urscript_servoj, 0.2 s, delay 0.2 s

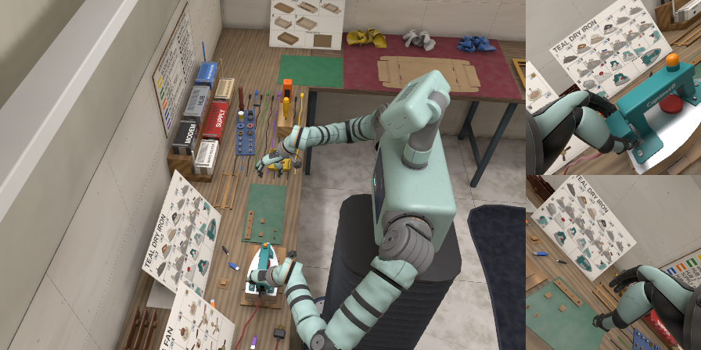R joints 15 41 -19 130 61 -111 77, 403 -230 269, 0 0 -100, 100 2 0, 52, tips 13 7 105, 20 72 105, 5 72 106. L joints 36 48 -72 110 29 -65 107, 400 120 121, -1 -23 -97, -100 3 0, 38, tips 13 -10 105, 20 -60 105, 5 -60 105. Torso joints 401. Base. Camera 292 877 1487, 8 -67 -74, -99 -11 -1
servoj([0.2689, 0.7209, -0.3392, 2.2661, 1.0661, -1.9420, 1.3423]) # right
rq_move(91) # right
set_thumb([0.013, 0.007, 0.105]) # right
set_index([0.020, 0.072, 0.105]) # right
set_middle([0.005, 0.072, 0.106]) # right
servoj([0.6358, 0.8364, -1.2636, 1.9268, 0.5099, -1.1339, 1.8722]) # left
rq_move(136) # left
set_thumb([0.013, -0.010, 0.105]) # left
set_index([0.020, -0.060, 0.105]) # left
set_middle([0.005, -0.060, 0.105]) # left
set_torso([0.401])
set_base([0.000, 0.000, 0.0000])

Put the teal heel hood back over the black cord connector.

set_thumb([0.013, 0.008, 0.105]) # right
set_index([0.020, 0.072, 0.106]) # right
set_middle([0.005, 0.071, 0.106]) # right
servoj([0.6502, 0.8131, -1.2722, 1.8794, 0.5445, -1.1414, 1.8552]) # left
rq_move(182) # left
set_thumb([0.014, -0.031, 0.102]) # left
set_index([0.019, -0.050, 0.103]) # left
set_middle([0.005, -0.050, 0.102]) # left
set_base([0.000, 0.000, 0.0001])
